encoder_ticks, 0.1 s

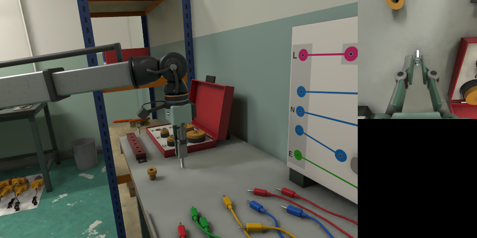R joints 20 94 173 174 0 -94 -20, 805 -279 51, 0 0 -100, 1 100 0, 13. Torso joints 524. Camera 611 -871 310, 30 92 -26, 94 -33 -8
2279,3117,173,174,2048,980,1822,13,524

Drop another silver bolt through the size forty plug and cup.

2270,3136,174,175,2048,960,1831,0,524
